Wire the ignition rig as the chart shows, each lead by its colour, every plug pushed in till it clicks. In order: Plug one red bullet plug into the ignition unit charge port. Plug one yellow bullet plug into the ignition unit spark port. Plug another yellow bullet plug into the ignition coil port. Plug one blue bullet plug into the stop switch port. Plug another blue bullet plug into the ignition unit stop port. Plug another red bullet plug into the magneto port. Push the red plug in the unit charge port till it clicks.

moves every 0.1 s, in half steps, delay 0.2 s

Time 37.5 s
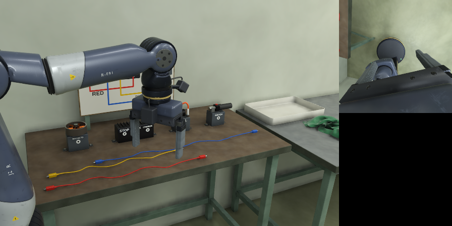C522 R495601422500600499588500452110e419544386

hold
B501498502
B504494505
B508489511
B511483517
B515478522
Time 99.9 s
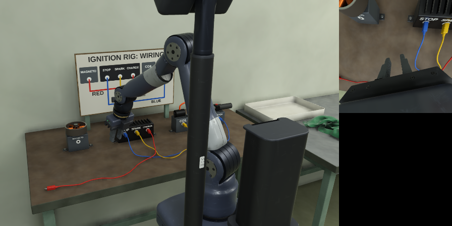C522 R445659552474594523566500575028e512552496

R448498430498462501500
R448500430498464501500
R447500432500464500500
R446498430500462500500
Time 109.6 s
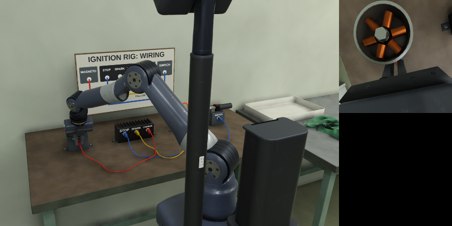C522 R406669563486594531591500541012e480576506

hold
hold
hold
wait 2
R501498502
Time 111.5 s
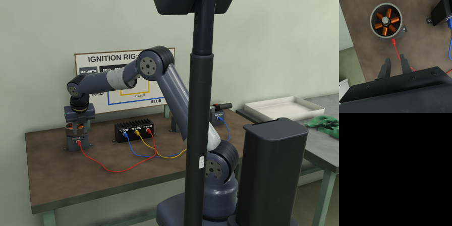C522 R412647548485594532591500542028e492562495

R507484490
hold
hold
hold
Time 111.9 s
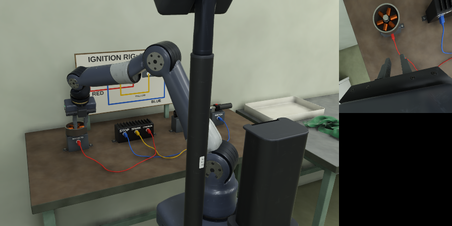C522 R415640543486594531591500541028e496558491

R522504511
R543508525
R563512540
R579516549
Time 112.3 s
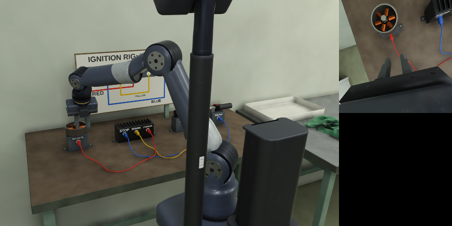C522 R417640545486594531591500541028e497558492

R589520553
R590520554501498502500
R590520554
R590518554
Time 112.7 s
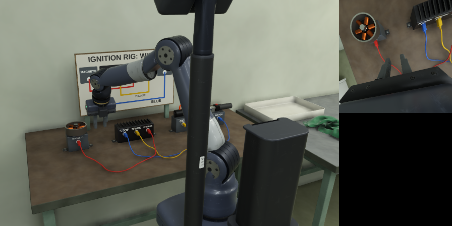C522 R434645555486594531591500542028e505554494

R589518553
R590520554
R590520556
R588518555
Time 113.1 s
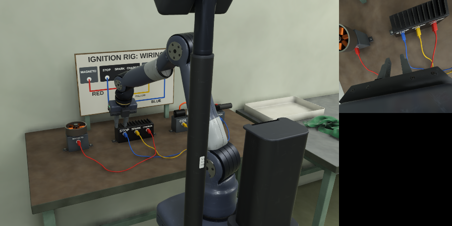C522 R453649567484594531591501542028e514552497

R589518553
R587520553
R578526554
R566532557
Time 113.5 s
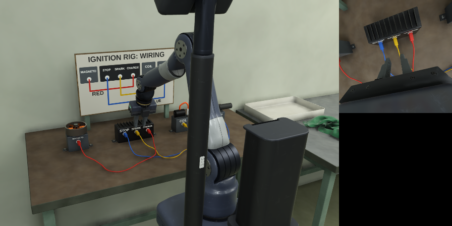C522 R473654579484594530591501542028e520552502

R533538551
R504542543
R490538528
R490530520
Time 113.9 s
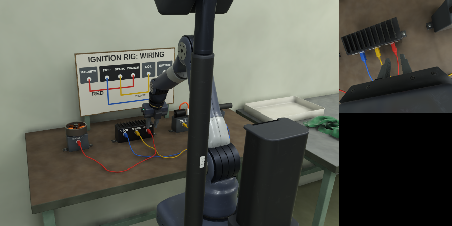C522 R483661591484594530591502542028e522555511

R494524515
R497520512
R498510506
hold
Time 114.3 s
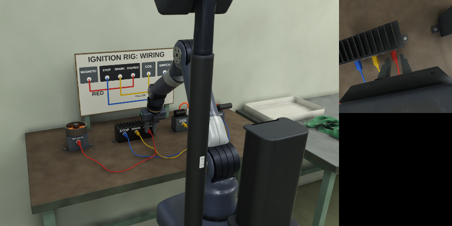C522 R481668596485594530591501542028e519559518

hold
R502498499500500500472
hold
hold
hold
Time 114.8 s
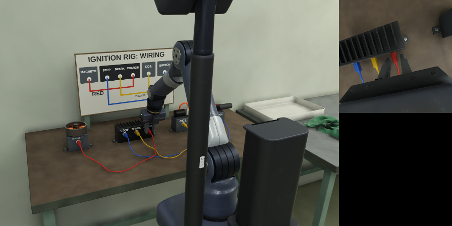C522 R481669596485594531591501542023e518560519

hold
hold
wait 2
R500500506
R496500513
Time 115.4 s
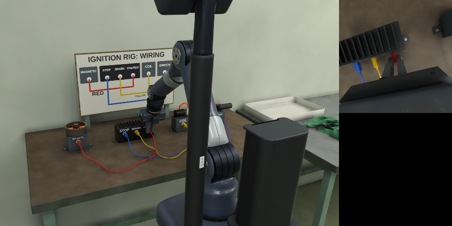C522 R480669596484594531591501543012e518560519

R495500517502500501500
R494500519
hold
hold
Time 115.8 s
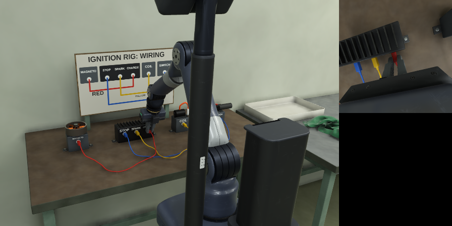C522 R480669596485594529590501543012e518561519

R500500508
R502500499
R505500497
hold
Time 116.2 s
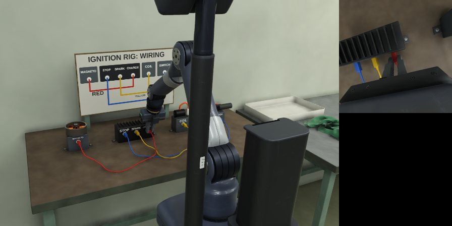C522 R480669596485594530590501543012e518561519

hold
R504498499501500498516
hold
R502498499
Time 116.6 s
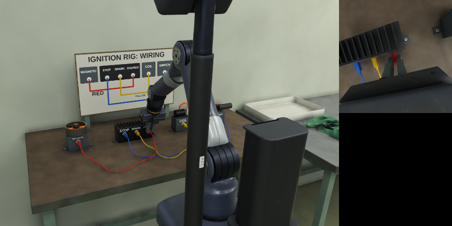C522 R480669596484594531590501543012e518560519

hold
hold
hold
hold
hold
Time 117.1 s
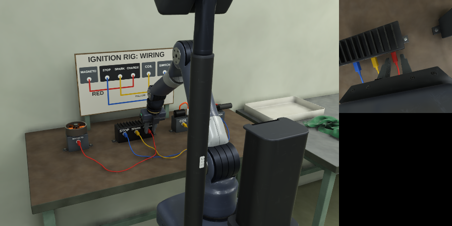C522 R481669596485594531590500543028e518560519

hold
hold
R501500498
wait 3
R505484489
R511468478
R516450467
R521438458
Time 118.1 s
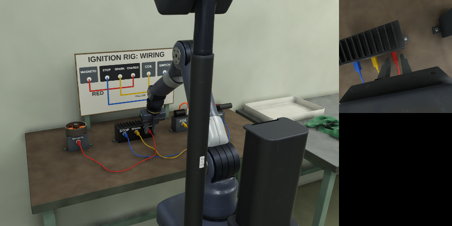C522 R481668595485594531590500543028e519560518

R522430452500502500500
R523426450
R522430452
R519438456498500499500
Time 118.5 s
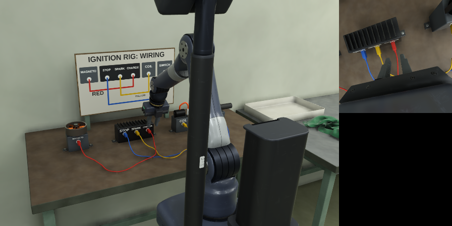C522 R485655587485594532591500542028e524552506

R514454467
R511468478
R507484490
hold
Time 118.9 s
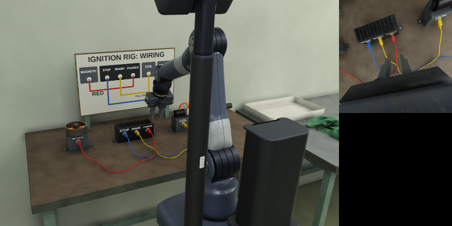C522 R489642578485594531591500542028e531547493

hold
R500500500
hold
hold
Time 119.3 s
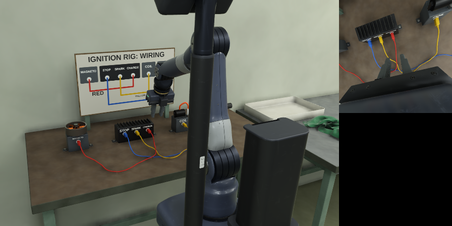C522 R489640577485594531591500542028e532546491

hold
hold
hold
hold
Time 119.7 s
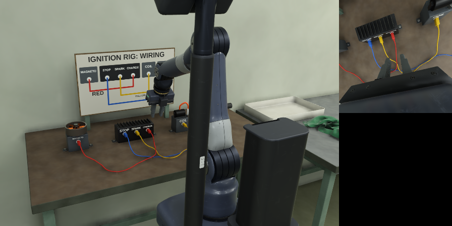C522 R489640577485594531591500542028e532546491

hold
